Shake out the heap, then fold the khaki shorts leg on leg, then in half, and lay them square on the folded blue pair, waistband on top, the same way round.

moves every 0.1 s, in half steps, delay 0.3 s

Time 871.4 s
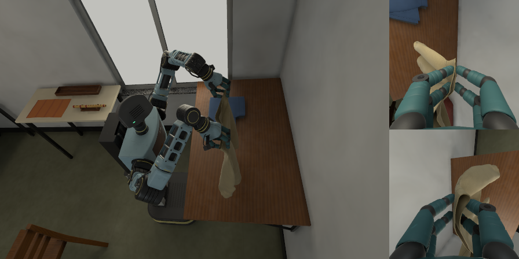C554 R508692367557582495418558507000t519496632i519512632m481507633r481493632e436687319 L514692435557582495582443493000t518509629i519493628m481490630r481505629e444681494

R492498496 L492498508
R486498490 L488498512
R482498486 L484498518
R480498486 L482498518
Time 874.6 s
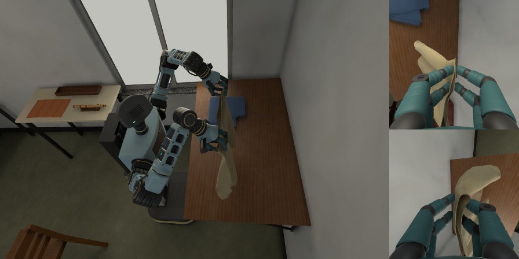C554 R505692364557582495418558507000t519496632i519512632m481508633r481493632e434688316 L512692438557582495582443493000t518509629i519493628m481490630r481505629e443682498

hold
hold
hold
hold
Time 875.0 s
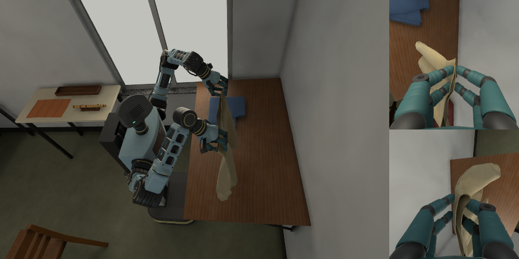C554 R505692364557582495418558507000t519496632i519512632m481508633r481493632e434688316 L512692438557582495582443493000t518509629i519493628m481490630r481505629e443682498

hold
hold
hold
hold
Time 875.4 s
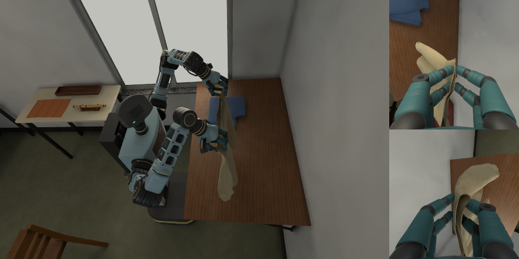C554 R505692364557582495418558507000t519496632i519512632m481508633r481493632e434688316 L512692438557582495582443493000t518509629i519493628m481490630r481505629e443682498

hold
hold
hold
hold
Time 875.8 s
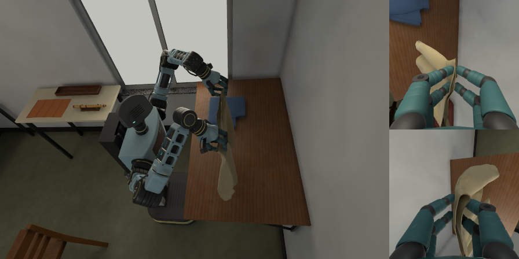C554 R505692364557582495418558507000t519496632i519512632m481508633r481493632e434688316 L512692438557582495582443493000t518509629i519493628m481490630r481505629e443682498

hold
hold
hold
hold
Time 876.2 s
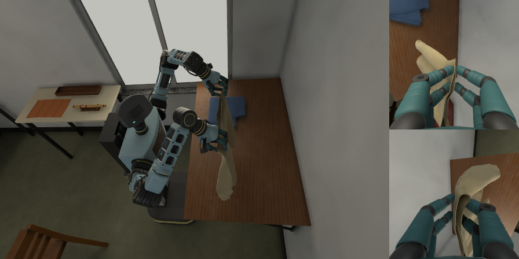C554 R505692364557582495418558507000t519496632i519512632m481508633r481493632e434688316 L512692438557582495582443493000t518509629i519493628m481490630r481505629e443682498

hold
hold
hold
hold
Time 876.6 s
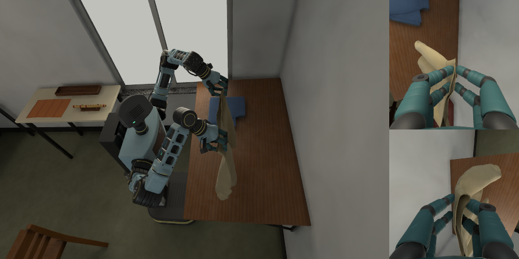C554 R505692364557582495418558507000t519496632i519512632m481508633r481493632e434688316 L512692438557582495582443493000t518509629i519493628m481490630r481505629e443682498

hold
hold
hold
hold
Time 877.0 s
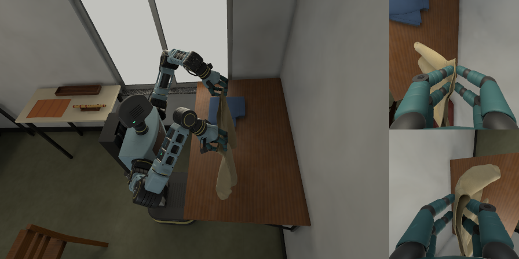C554 R505692364557582495418558507000t519496632i519512632m481508633r481493632e434688316 L512692438557582495582443493000t518509629i519493628m481490630r481505629e443682498

hold
hold
hold
R536448496 L536450498
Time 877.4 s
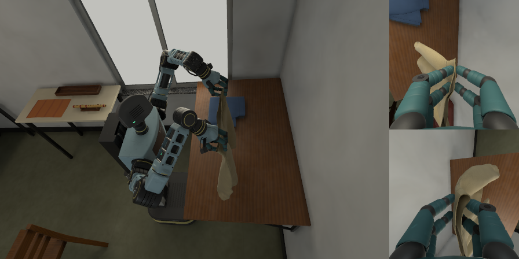C554 R505692364557582495418558507000t519496632i519512632m481508633r481493632e434688316 L512692438557582495582443493000t518509629i519493628m481490630r481505629e443682498

R568408494 L568410494
R568412494 L568412494
R538456498 L538458496
R482532502 L482532502
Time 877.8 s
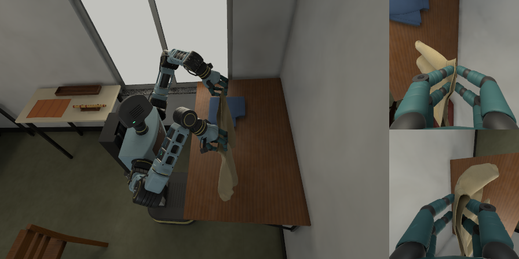C554 R508688363557582495418557507000t519496632i519512632m481508633r481493632e436686321 L514688438557582495582443493000t518509629i519493628m481490630r481505629e445681492

R430596508 L430596506
R396642509e453548382 L396642509e475542626
R392652509e453552394 L390652509500500500500e487554616
R422616505 L420614507e497546576
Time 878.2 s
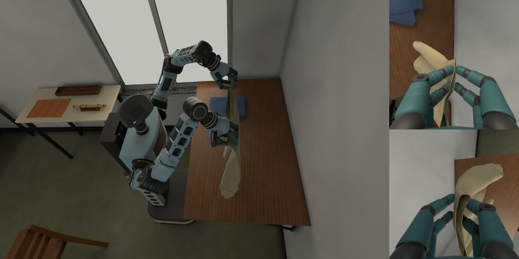C554 R514684363557582495418557507000t519496632i519512632m481507633r481493632e437686322 L520684438557582495582443493000t518509629i519493628m481490630r481505629e446681492

R464556504 L466552504e510528532
R522468498 L522466498e524500478
R566396494 L566396494e532476428
R592350493 L594350493e537460386
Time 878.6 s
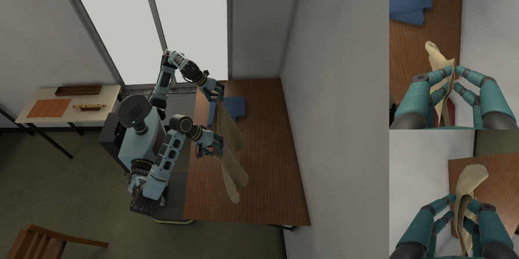C554 R499704364559581495420559507000t519496632i519512632m481507632r481493632e430693308 L505704439559581495581441493000t518509629i519493628m481491630r481505629e444688506

R592348493 L594348493
R564390494 L564392494
R522456498 L522458498
R468540502 L466540504
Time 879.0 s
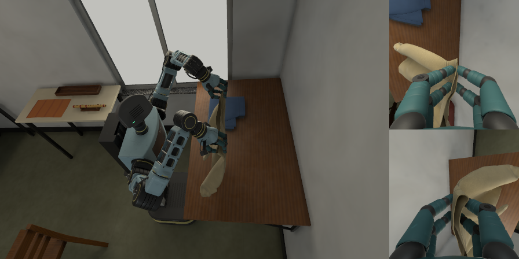C554 R509689364556582496418557507000t519496632i519512632m481507632r481493632e437686322 L515689438556583495582444493000t518509629i519493628m481491630r481505629e449683492

R424606505 L424606507
R396650509 L396648509
R396648509e455552400 L398648509e471544606
R426606505 L428606508
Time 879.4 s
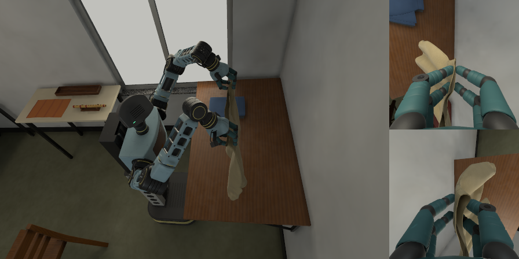C554 R513684363557582495418557507000t519496632i519512632m481507632r481493632e436686321 L519684438557582495582443493000t518509629i519493628m481491630r481505629e449684493

R474536502 L474536504
R530450496 L530450498
R574384495 L572384494
R598344493500500502500 L598344491
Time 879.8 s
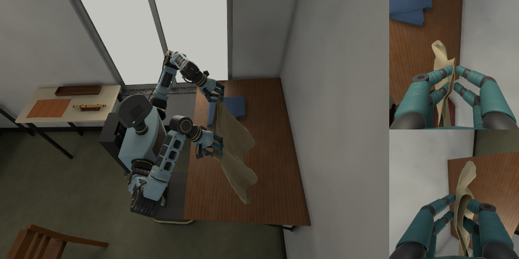C554 R499705364559581495420559507000t519496632i519512632m481507632r481493632e431693308 L505705439559581495581441493000t518509629i519493628m481491630r481505629e446689507

R590354493 L590356493
R556402494 L558402494
R508474498 L508474498
R456554504e474518440 L456554504e484512562
